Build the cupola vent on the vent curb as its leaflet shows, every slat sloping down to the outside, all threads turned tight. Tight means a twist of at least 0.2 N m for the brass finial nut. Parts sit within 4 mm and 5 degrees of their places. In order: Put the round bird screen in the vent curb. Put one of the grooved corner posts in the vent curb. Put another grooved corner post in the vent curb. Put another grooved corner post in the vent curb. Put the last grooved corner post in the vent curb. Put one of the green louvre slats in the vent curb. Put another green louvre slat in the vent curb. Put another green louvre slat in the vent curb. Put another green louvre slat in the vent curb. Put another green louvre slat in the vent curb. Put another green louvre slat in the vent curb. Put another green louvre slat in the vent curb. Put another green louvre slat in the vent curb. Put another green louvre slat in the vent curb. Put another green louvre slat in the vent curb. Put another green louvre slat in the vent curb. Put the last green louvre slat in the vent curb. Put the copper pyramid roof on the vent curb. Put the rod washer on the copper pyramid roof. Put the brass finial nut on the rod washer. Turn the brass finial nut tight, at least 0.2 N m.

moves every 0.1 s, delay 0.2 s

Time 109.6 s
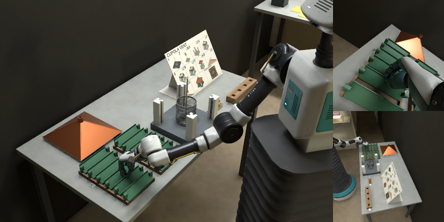C536 R460795540492599488418500557000t515541625i524555626m506554625r490540563l479539557e562728539

R501477500r500500497
R501474499r500500497l500500498
R500476499
R501484499
R501491500r499501498l500501498
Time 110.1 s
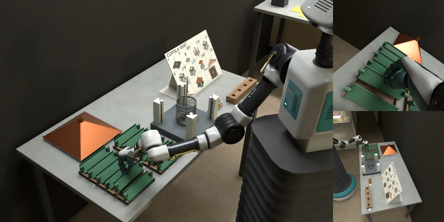C536 R460787540492599488418500557000t515541625i524554626m506554625r491540560l479539554e564729539

hold
hold
hold
R501492504501498500500r500502499l500501499
R500485510501495499500
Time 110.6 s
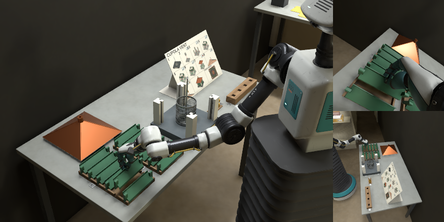C536 R460783540492599488418500557000t515541625i524554626m506554625r490541557l479540552e564729539

R500473520500491498500
R501463528500487498500
R501455534501483498500
R502452535501480498500
R504450535502478499500
